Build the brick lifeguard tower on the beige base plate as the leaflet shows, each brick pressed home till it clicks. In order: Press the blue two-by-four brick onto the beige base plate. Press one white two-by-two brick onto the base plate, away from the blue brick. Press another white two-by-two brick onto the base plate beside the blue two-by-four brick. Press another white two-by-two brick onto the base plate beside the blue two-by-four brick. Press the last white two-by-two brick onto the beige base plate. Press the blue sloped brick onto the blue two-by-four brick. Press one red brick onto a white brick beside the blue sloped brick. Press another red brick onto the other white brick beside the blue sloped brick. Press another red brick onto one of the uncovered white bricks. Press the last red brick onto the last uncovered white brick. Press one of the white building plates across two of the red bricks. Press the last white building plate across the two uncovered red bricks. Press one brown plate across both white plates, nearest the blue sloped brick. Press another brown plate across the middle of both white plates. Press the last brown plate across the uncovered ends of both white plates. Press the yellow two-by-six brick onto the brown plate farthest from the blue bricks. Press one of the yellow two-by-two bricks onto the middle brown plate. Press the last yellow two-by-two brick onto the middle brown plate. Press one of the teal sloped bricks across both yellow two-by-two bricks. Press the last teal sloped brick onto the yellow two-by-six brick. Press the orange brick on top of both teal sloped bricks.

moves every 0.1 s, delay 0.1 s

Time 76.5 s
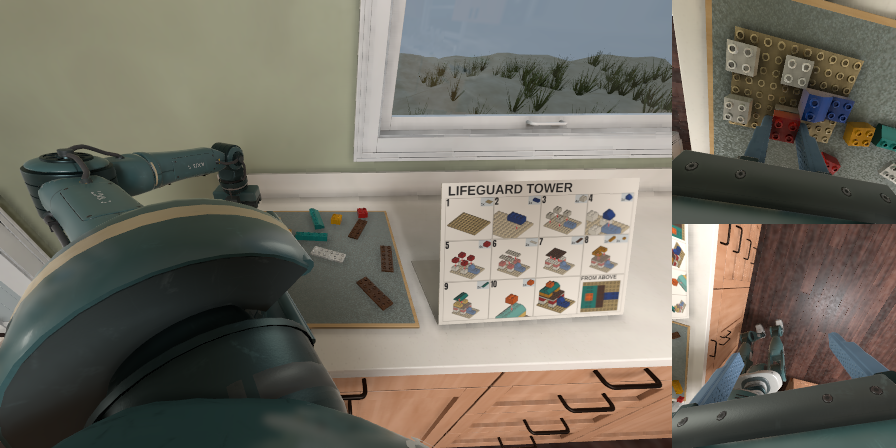C538 R610509217500600499554499416110e575479156 L434611395500600501600500497031e410540324 E557537

L502506499
L500510501
L499510501
hold
hold
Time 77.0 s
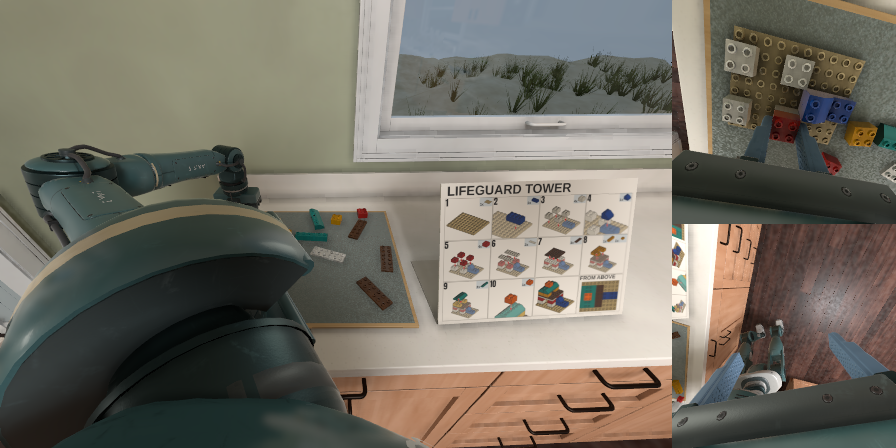C537 R610509217500600500554500416110e575479157 L434612395500600501600500498031e410540325 E557537

L500504501e500504499
L500500500
hold
L501500500500500500510
hold
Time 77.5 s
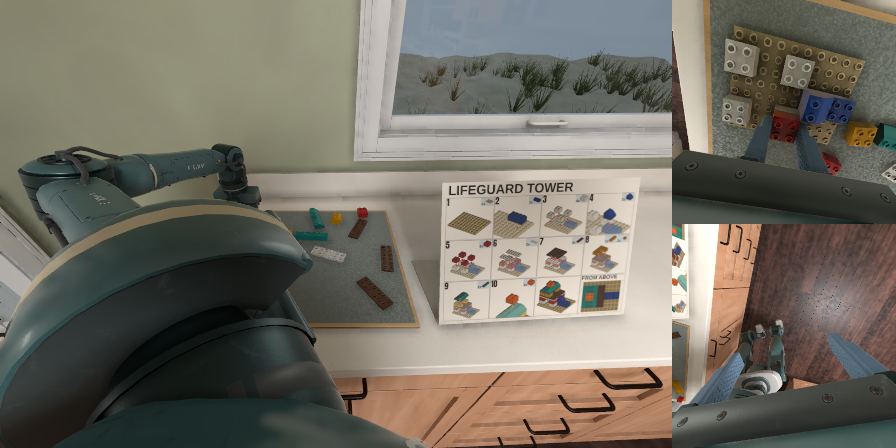C538 R610509217500600499554499416110e575479156 L434612394500600501600500497031e410540324 E557537

hold
hold
hold
hold
L500495500
L500489500
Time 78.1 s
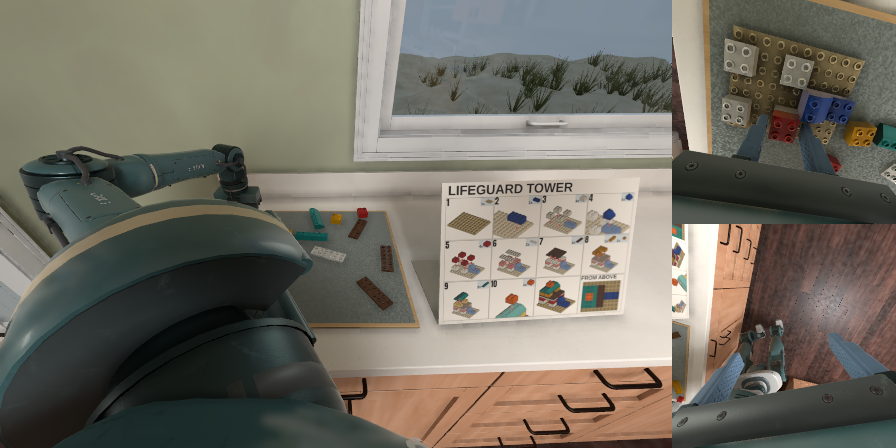C538 R610509217500600499554499416110e575479156 L434612394500600501600500497041e410540324 E557537

L500482500
L502479498500501500507
L509485492500504500500
L518495485500506500500e495501494
L529504477500510500500e495502493
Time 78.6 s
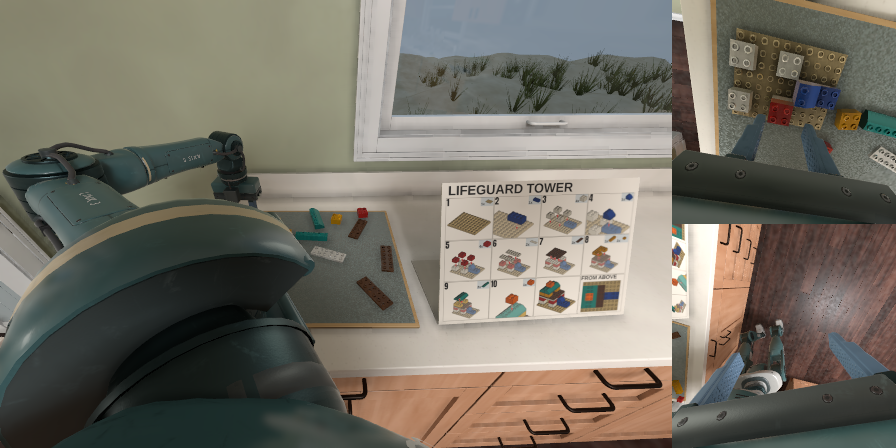C538 R610509217500600499554499416110e575479156 L438604391500600502600500493048e408539321 E557537

L538510470499513500500e496501494
L539514468499513500500e497500496
L533515472500512499500
L522512481500508499500
L512507490499504500500
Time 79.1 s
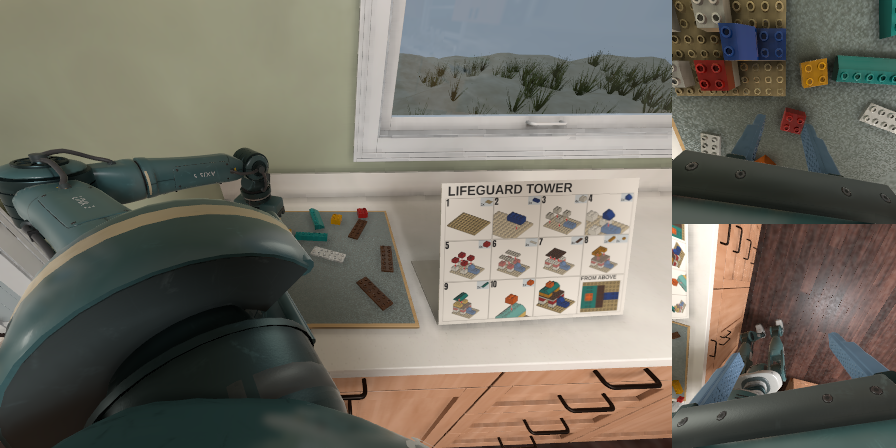C538 R610509217500600499554499416110e575479156 L455610377501600502596500472048e407539320 E557537

L505503497
hold
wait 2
L500500500
L500501500
L501506499
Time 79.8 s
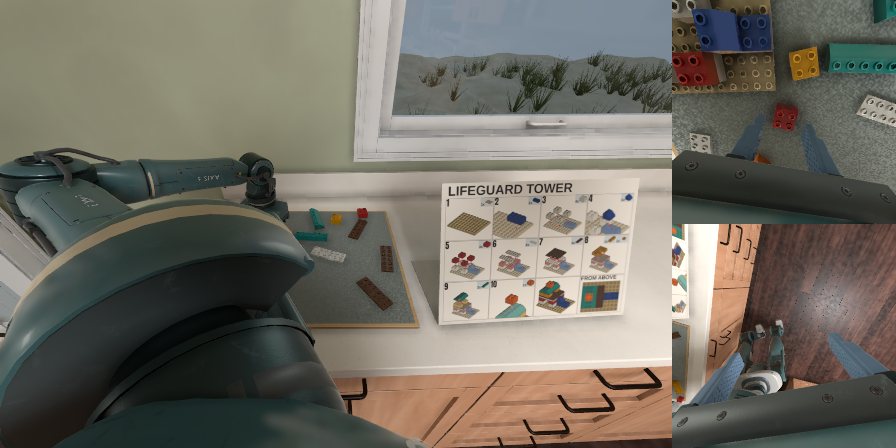C538 R610509217500600499554499416110e575479156 L456611376500600501596500471048e408539320 E557537

L501511499
L501513500
L500512500
L500511500
L500509500
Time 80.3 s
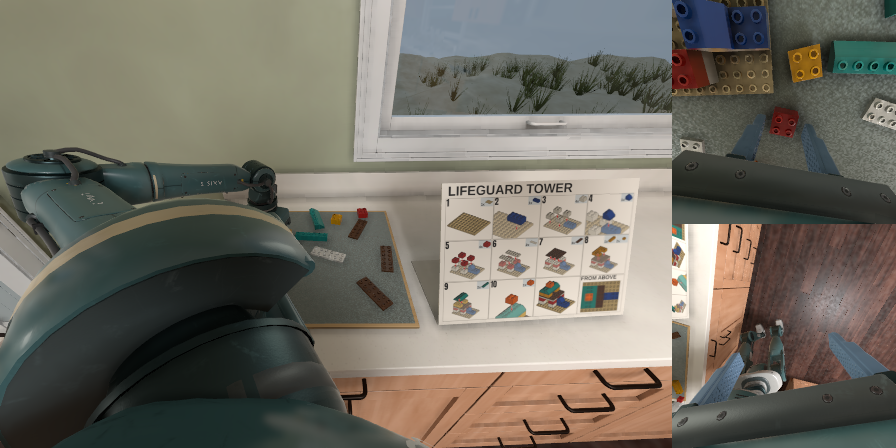C538 R610509217500600499554499416110e575479156 L457616376500600501596500471048e408539321 E557537

hold
L500502500
hold
L500500500500500500460
L500500500500500500460
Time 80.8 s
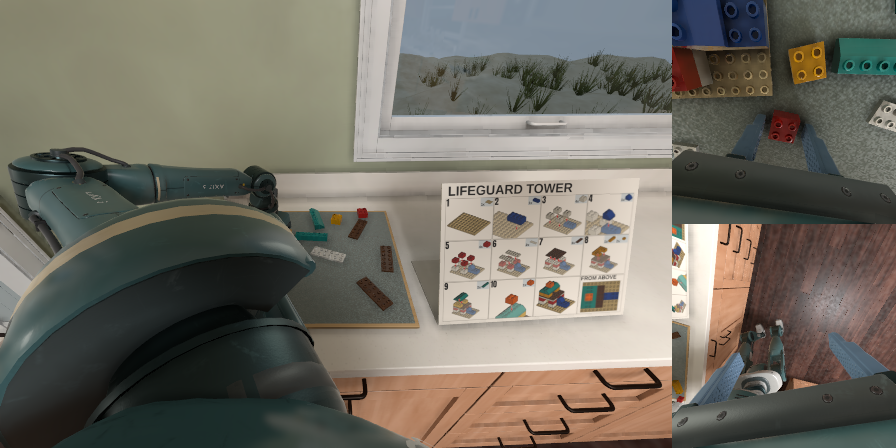C538 R610509217500600499554499416110e575479156 L457619376500600501596500471047e409539322 E557537

L500500500500500500460
L500500500500500500466
hold
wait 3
L498494504
L494486510500498499500e499503499
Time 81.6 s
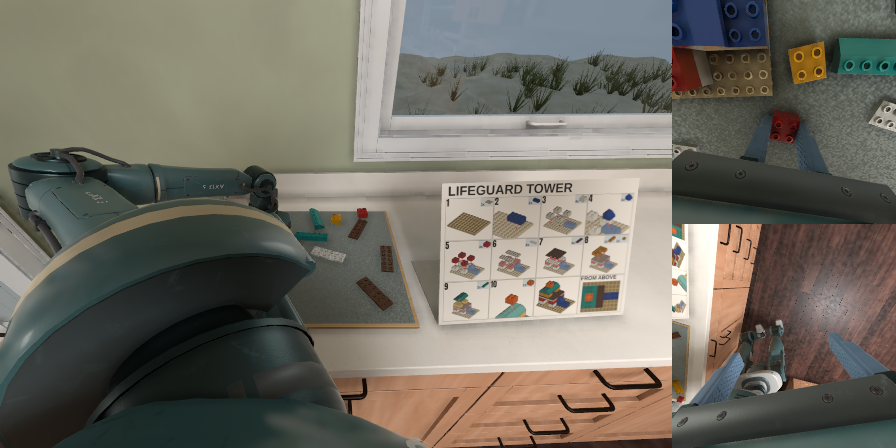C538 R610509217500600499554499416110e575479156 L457618376500600501596500471031e409539322 E557537

L484475524500494500500e500504501
L475467538500492500500e504503508
L469468549500490500500e511501516
L467476553500489500500e517500522
L468490550500489501500e522501526
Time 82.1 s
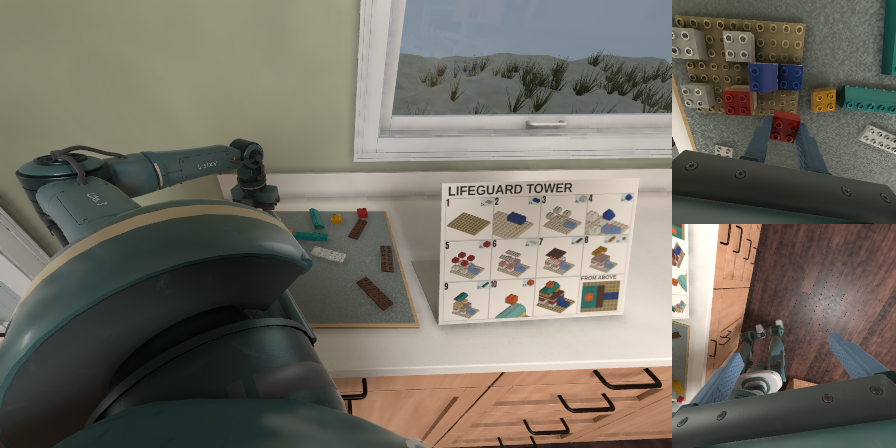C538 R610509217500600499554500416110e575479156 L445604394501600500599499484031e413540328 E557537

L471500545501490501500
L480507531501493501500
L489508517
L496506507501499501500
hold
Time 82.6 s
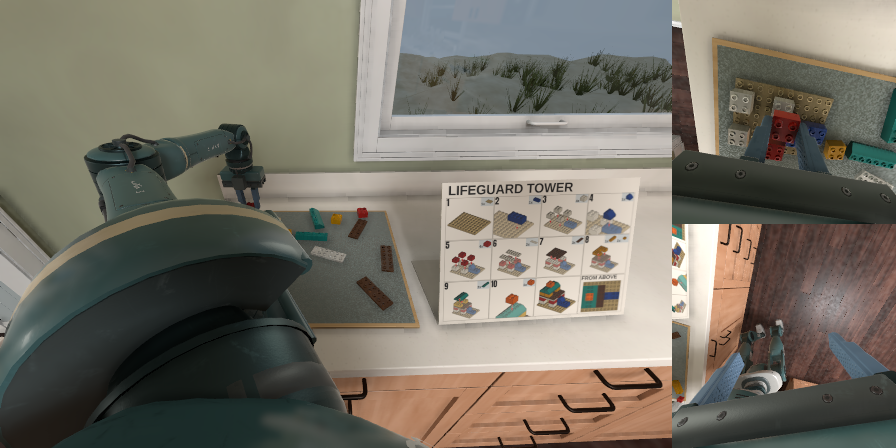C538 R610509217500600499554499416110e575479156 L435605410501600500600499496031e421540336 E557537

hold
hold
L499505500
L498510500
L499513500
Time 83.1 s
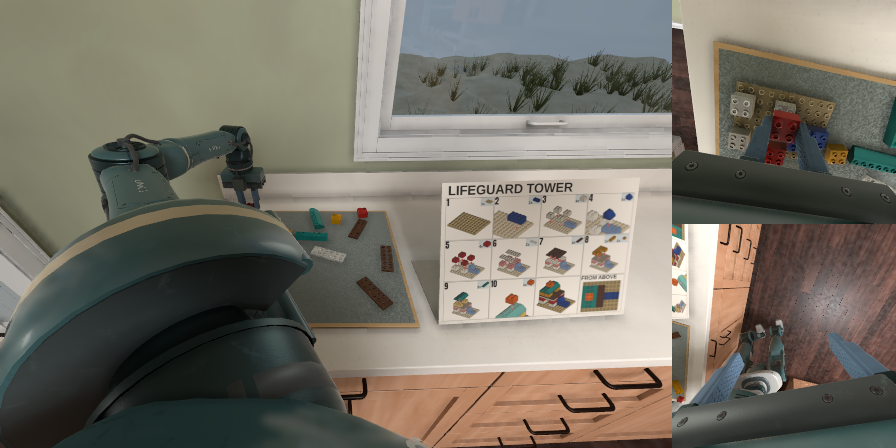C538 R610509217500600499554499416110e575479156 L434607411501600501600500497031e422541337 E557537

L500512499
L500509499
L500505499
L501503499
L502502498
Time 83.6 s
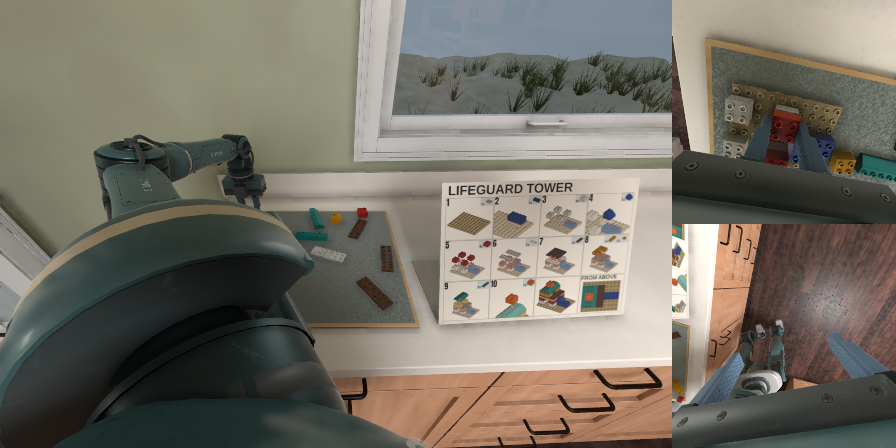C538 R610509217500600499554500416110e575479156 L434611410501600501600499496031e422541337 E557537

L501502500
L500501503
L498501501
L498501498
L498506498
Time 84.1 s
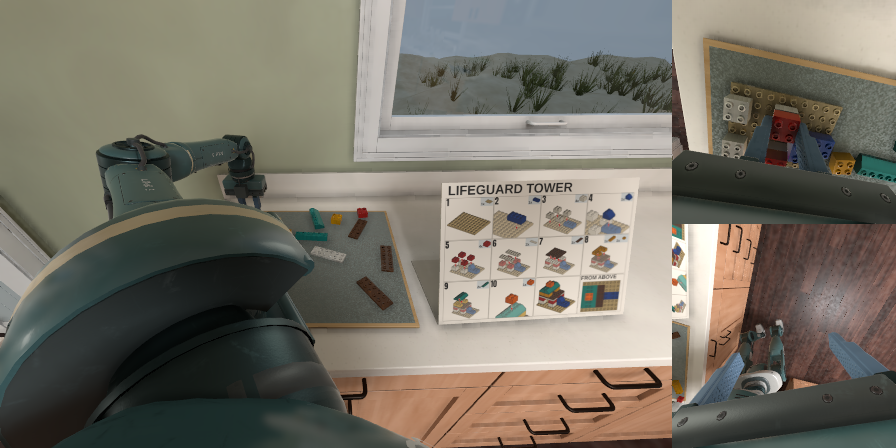C538 R610509217500600499554500416110e575479156 L435611411501600501600499496031e422541337 E557537

L499510499500499501500
L499510500
hold
L499508500
hold
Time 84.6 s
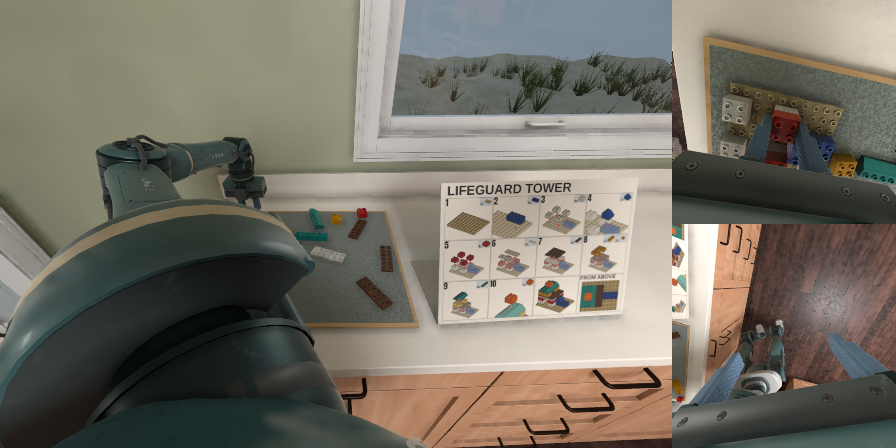C538 R610509217500600500554500416110e575479157 L434612411500600501600500497031e422541338 E557537

hold
L499504500
L499501500
L500500500500500500500
L500500500500500500510
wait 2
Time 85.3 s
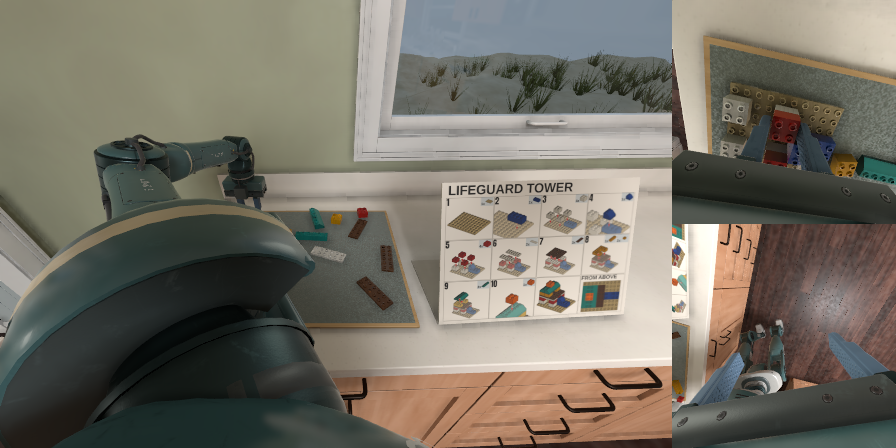C538 R610509217500600499554499416110e575479156 L435612410500600501600500497041e422540337 E557537

hold
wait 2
L500494500
L500487500
L501479500
L505475501500500500507
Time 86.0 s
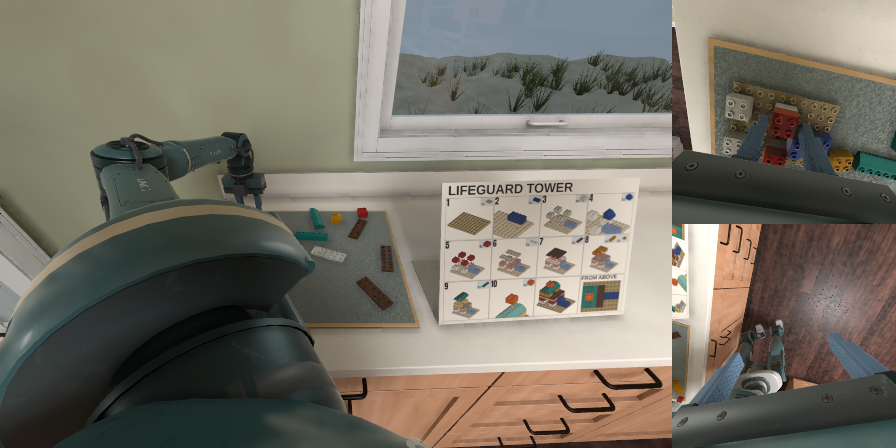C538 R610509217500600499554499416110e575479156 L435607410500600501600500497041e421540336 E557537

L518482503501499500500
L533493505502499500500
L548499507502498500500
L558500509503497500500
L563500510504497500500
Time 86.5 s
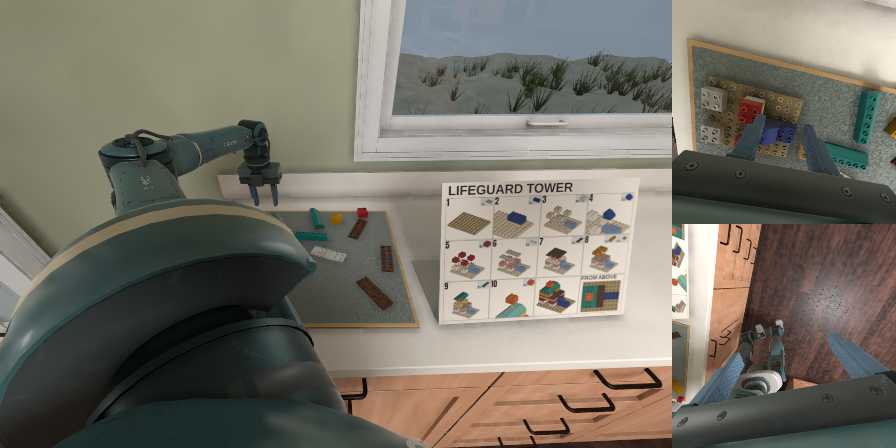C538 R610509217500600499554499416110e575479156 L454602413500600505600500500048e426540340 E557537

L564501510504497500500
L564500510504497500500
L564501509504497500500
Re500499500 L564502509504498500500e540500518
L564505510504498500500e545499518
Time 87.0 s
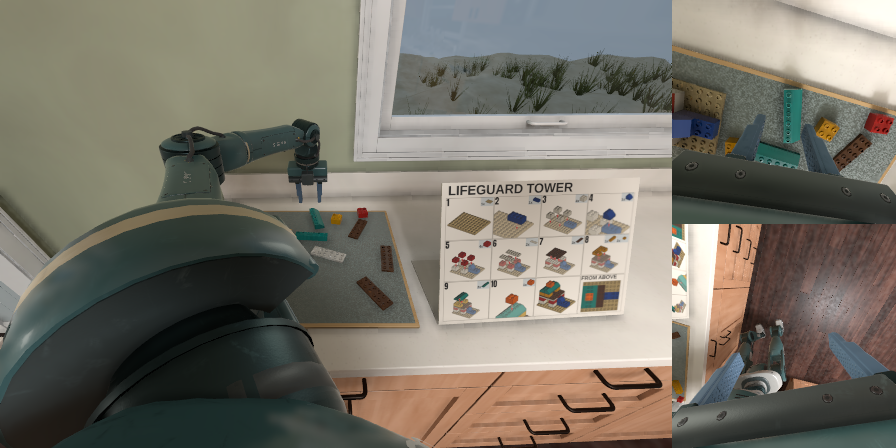C538 R610509217500600499554499416110e575479156 L484602417500599511600500505048e439541348 E557537

L564507511504497500500e549500515
L563513509504497500500
L559514509504497500500
L551514507503498500500
L534510505502499500500
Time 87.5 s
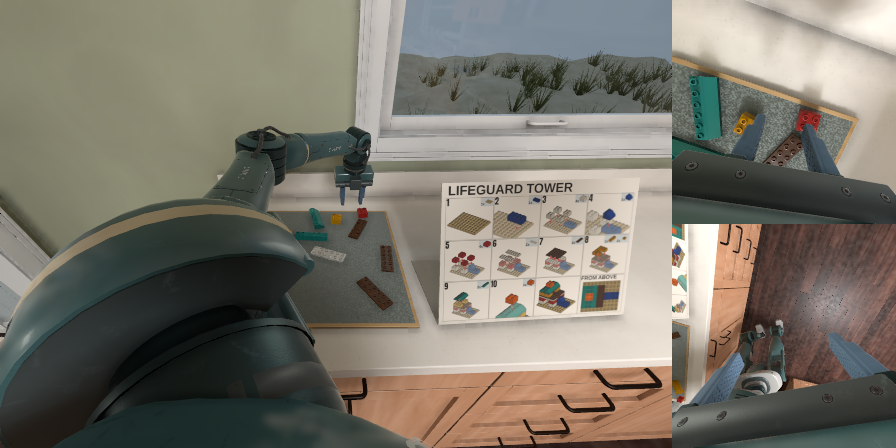C538 R610509217500600499554499416110e575479156 L519608422499598517599499510048e471543356 E557537

L518506503
L507502502
L502501501501500499500
L500500500
hold
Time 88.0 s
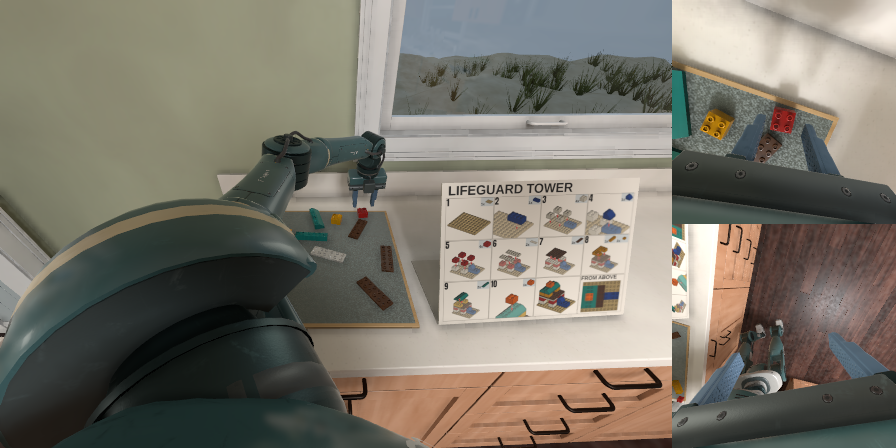C538 R610509217500600499554499416110e575479156 L524610423499598519599499511048e477545356 E557537

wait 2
L500500500
L500503500
L500509500
L500514501500500501500
L501514501
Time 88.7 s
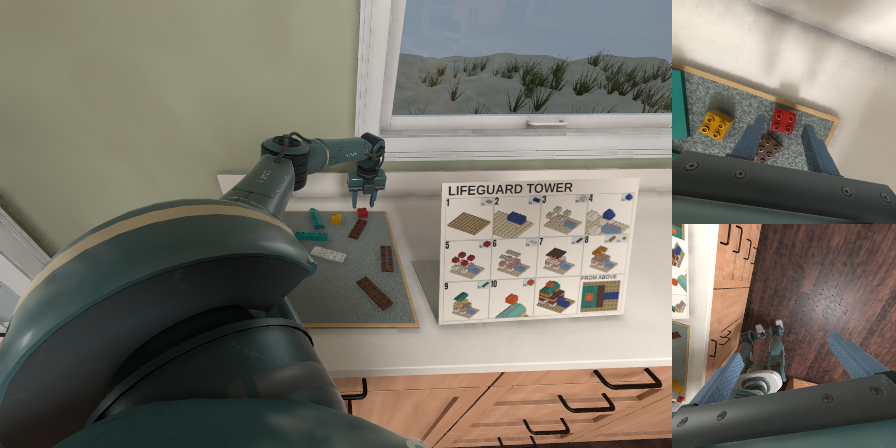C538 R610509217500600499554499416110e575479156 L524611423499598519599499511048e476545356 E557537

L501512500
L500510500
L500507500
hold
hold
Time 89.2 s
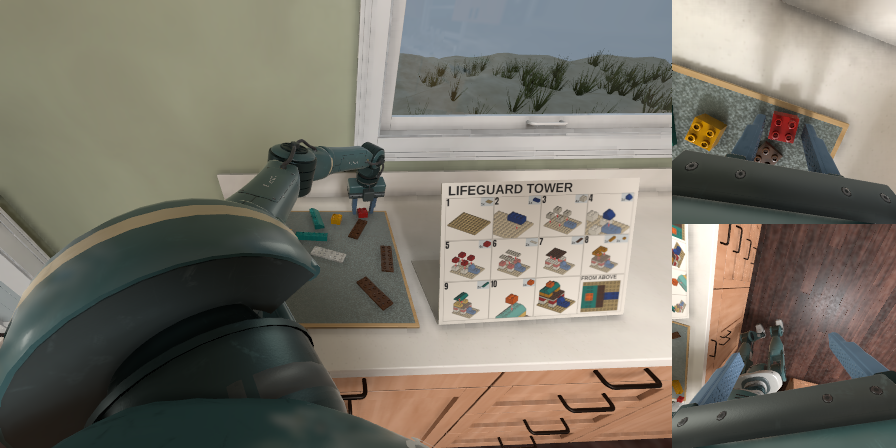C538 R610509217500600499554499416110e575479156 L524617423499598519599499511048e479548355 E557537

L500500500500500500460
L500500500500500500460
L500500500500500500460
L500500500500500500464
hold
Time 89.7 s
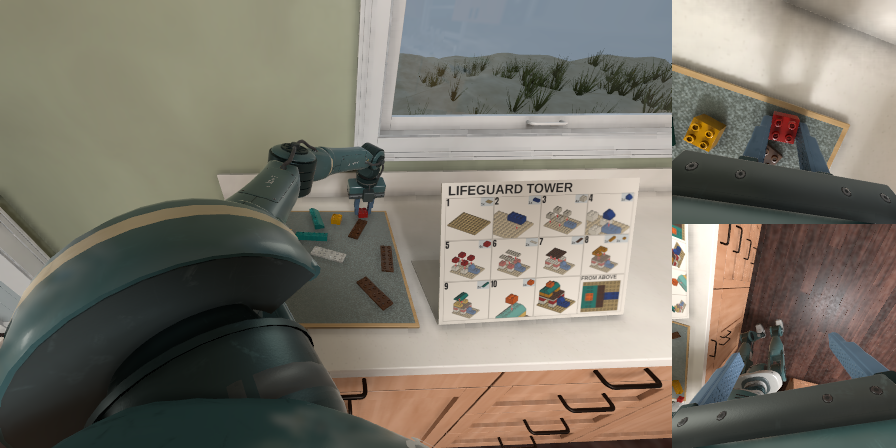C538 R610509217500600499554499416110e575479156 L524618423499598519599499511031e479548355 E557537

hold
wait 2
L499495500
L496488499
L484476498500501500500
L470469497
